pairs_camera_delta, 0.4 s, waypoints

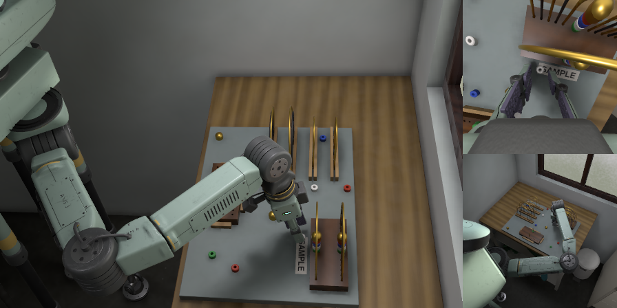R 142 162 1279, 30 62 72, 10 73 -68, 31. Base. Camera 1126, -10 -67 -74

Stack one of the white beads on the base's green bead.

position x=+6 y=+7 z=+21 rotation rx=-0.3 ry=-1.0 rz=+0.9
